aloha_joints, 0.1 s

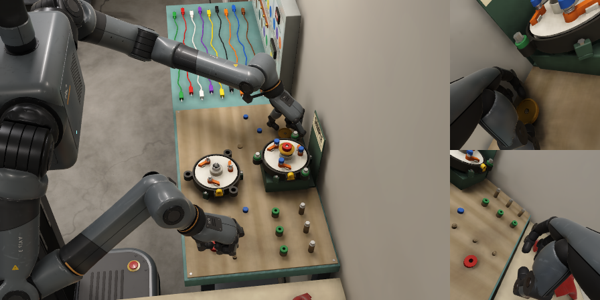R joints -16 32 -7 141 17 -82 24, 429 -279 116, 0 0 -100, 100 1 0, 12, tips 18 26 108, 26 66 109, 6 43 75, -13 40 66. L joints 35 34 -38 79 49 -52 -2, 671 163 10, 0 0 -100, -83 56 0, 28, tips 17 -15 108, 27 -77 109, 6 -44 75, -13 -40 67. Torso joints 725. Base. Camera 367 -922 1148, 7 67 -74, 99 -10 1
[0.610, 0.594, -0.660, 1.376, 0.850, -0.915, -0.034, 0.30, 0.017, -0.015, 0.108, 0.027, -0.077, 0.109, 0.006, -0.044, 0.075, -0.013, -0.040, 0.067, -0.285, 0.567, -0.114, 2.469, 0.295, -1.428, 0.428, 0.13, 0.018, 0.026, 0.108, 0.026, 0.066, 0.109, 0.006, 0.043, 0.075, -0.013, 0.040, 0.066, 0.725, 0.000, 0.000, 0.000]

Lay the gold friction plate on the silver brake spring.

[0.611, 0.593, -0.660, 1.373, 0.851, -0.915, -0.036, 0.25, 0.017, -0.019, 0.108, 0.027, -0.073, 0.109, 0.006, -0.044, 0.075, -0.013, -0.040, 0.067, -0.285, 0.567, -0.114, 2.469, 0.295, -1.428, 0.428, 0.13, 0.018, 0.026, 0.108, 0.026, 0.066, 0.109, 0.006, 0.044, 0.074, -0.013, 0.041, 0.066, 0.725, 0.000, 0.000, 0.000]
